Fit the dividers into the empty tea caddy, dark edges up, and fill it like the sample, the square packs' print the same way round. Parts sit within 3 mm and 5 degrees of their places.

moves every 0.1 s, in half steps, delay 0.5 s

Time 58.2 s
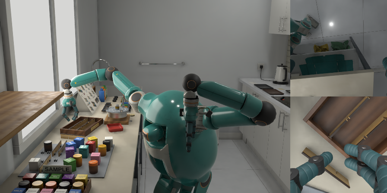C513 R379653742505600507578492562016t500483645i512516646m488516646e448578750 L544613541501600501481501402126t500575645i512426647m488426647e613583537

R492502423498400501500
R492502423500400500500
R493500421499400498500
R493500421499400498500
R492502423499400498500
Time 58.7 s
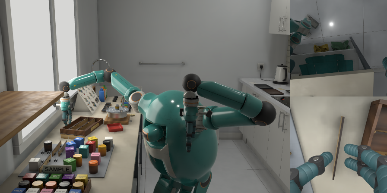C513 R377653721499600507496493600016t500483645i512516646m488516646e444580749 L544613541501600501481501402126t500575645i512426647m488426647e613583537

R494504427499404498500
R494506434497414499500
R496510454500438500500
R497514474500464500500
R498512489
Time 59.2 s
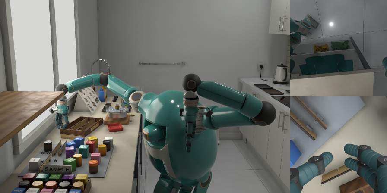C513 R375653700494600504417493556016t500483645i512516646m488516646e437585744 L544613541501600501481501402126t500575645i512426647m488426647e613583537

hold
R500500500500500500500
hold
R500502500
R500514500e502494499
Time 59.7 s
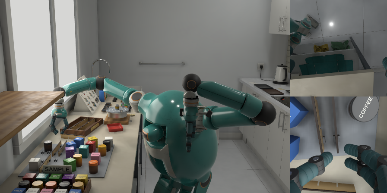C513 R374655687494600501400494503016t500483645i512516646m488516646e431591739 L544613541501600501481501402126t500575645i512426647m488426647e613583537

R502524499
R501528497498498501500
R499530498
R500526500
R500520500
R500512500
R500504500
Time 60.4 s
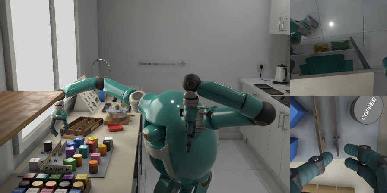C513 R374658687494600500400494501016t500483645i512516646m488516646e430590739 L544613541501600501481501402126t500575645i512426647m488426647e613583536

hold
hold
R501502497
R500506496
R500508496
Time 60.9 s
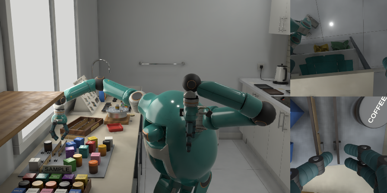C513 R374664686494600500400494500016t500483645i512516646m488516646e430592738 L544613541500600501481501402126t500575645i512426647m488426647e613583536

R501508497
R502518499
R500526500
R500524500
R500514500
R500508500
hold
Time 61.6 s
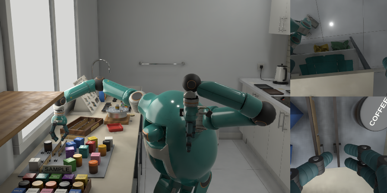C513 R374666685493600500400493501016t500483645i512516646m488516646e429592738 L544613541501600501481501402126t500575645i512426647m488426647e613583536

hold
hold
Rt500504500i500495500m500496500
hold
hold
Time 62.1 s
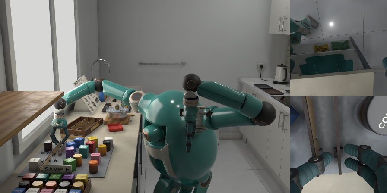C513 R375671685494600500400494500016t500483645i512516646m488516646e429594738 L544613541501600501481501402126t500575645i512426647m488426647e613583536

Rt500504500i500495500m500496500
Rt500504500i500495500m500496500
Ri500495500m500496500
Rt500504500i500495500m500496500
Rt500499501i500499500m500496501
Rt500499500m500495500
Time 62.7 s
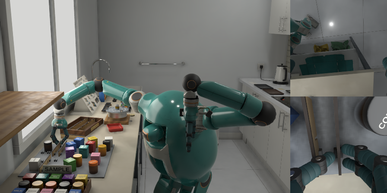C513 R374671685494600500400494500008t500486645i512512646m488513646e429594738 L544613541501600501481501402126t500575645i512426647m488426647e613583536

Rt500505498i500495498m500497499
Rt500514493i500489495m500492495
R500500500t500522488i500483492m500486492
R500492500t500522488i500482491m500484492
R500478500m500484492
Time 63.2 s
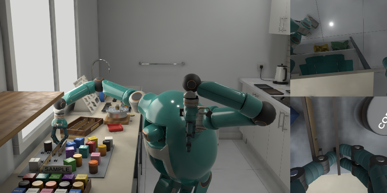C513 R374671685493600500400493500002t500489646i512508647m488508647e429594738 L544613541501600501481501402126t500575645i512426647m488426647e613583536

R500454500i500482491
R502428499
R503418501502502499500
R504422507502504499500
R511442526500520500500
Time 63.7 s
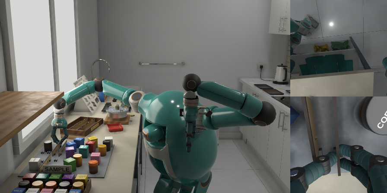C513 R374670685494600500400494501000t500491644i512507647m488507646e429593738 L544613541501600501481501402126t500575645i512426647m488426647e613583536

R522472557500544500500
R532492588500568500500
R540498609498584501500
R543500618498592501500
R545500622498596501500e582456538
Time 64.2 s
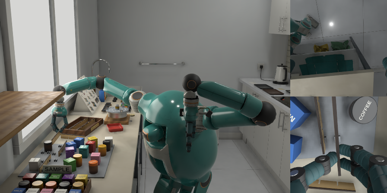C513 R375653686493600500400493502000t500492644i512506646m488507646e431589739 L544613541501600501481501402126t500575645i512426647m488426647e613583536

R544500620500594500500
R543498618501594502500
R544500620501594502500
R543498618501592502500
R538504601501578502500e545482506
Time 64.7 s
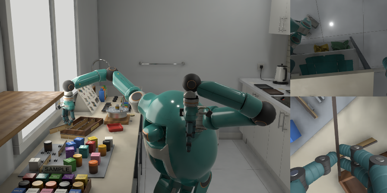C513 R384649713494600503426493567000t500492644i512506646m488507646e447578750 L544613541500600501481501402126t500575645i512426647m488426647e613583536

R526516573501558502500
R513534543500534500500
R504552519502514499500
R500554504
R500540500
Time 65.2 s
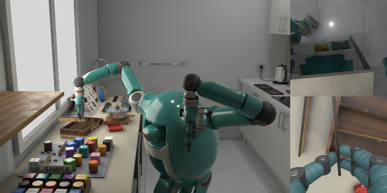C513 R395649742497600506496494600000t500492644i512506646m488507646e466568755 L544613541501600501481501402126t500575645i512426647m488426647e613583537

R500520500
R501508497
hold
hold
hold
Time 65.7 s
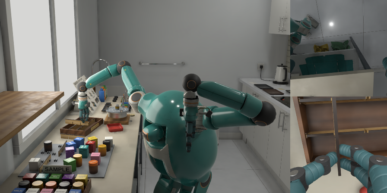C513 R399659753499600507525493597000t500492644i512506646m488507646e467569755 L544613541501600501481501402126t500575645i512426647m488426647e613583537

R500500500501502502500
R501502502502502503500
R501506502500502504500
R500510500500502504500
R500510500
R502508499
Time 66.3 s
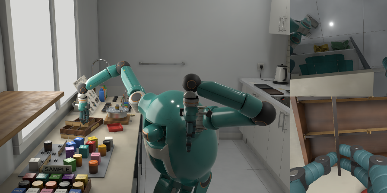C513 R399662753499600508525493597000t500492644i512506646m488507646e466569755 L544613541501600501481501402126t500575645i512426647m488426647e613583537

R504506500501500502500
R504504500
R500504500500500496500
R497504499498500492500
R497506499498500492500
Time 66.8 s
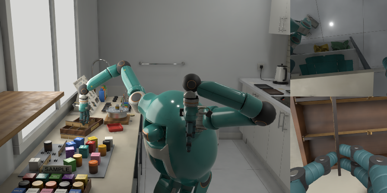C513 R399664753496600508526493596000t500492644i512506646m488507646e466569755 L544613541501600501481501402126t500575645i512426647m488426647e613583537

R498506501
R498512501499500498500
R498518501499500498500
R498522501t500520490m500483491
R498520501
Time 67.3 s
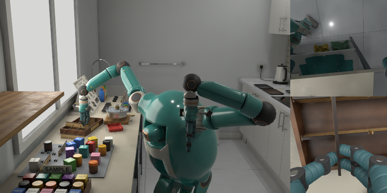C513 R399665753498600508526493596000t500492644i512506646m488507646e465569755 L544613541501600501481501402126t500575645i512426647m488426647e613583537

R500516500
R502512499501500502500
hold
R500502500
hold
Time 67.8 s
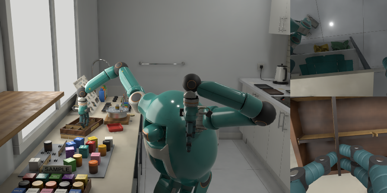C513 R399669753501600507526493596000t500492644i512506646m488507646e462571755 L544613541501600501481501402126t500575645i512426647m488426647e613583537

hold
R500494500
R500488500
R500478500
R502472499
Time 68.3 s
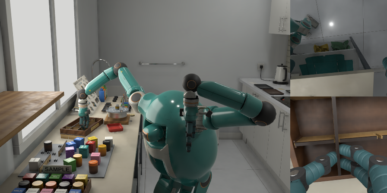C513 R399671753500600508526493596000t500492645i512506646m488507646e461571754 L544613541501600501481501402126t500575645i512426647m488426647e613583537

R500468500e517496506
R500468500
R500476500
R500484500
R500492500
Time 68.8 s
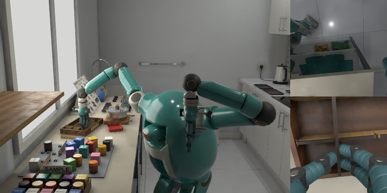C513 R399669753500600508526493596000t500492645i512506647m488507646e462571754 L544613541501600501481501402126t500575645i512426647m488426647e613583537

hold
hold
R500502500499500503500
R500502500501500506500
R500502500
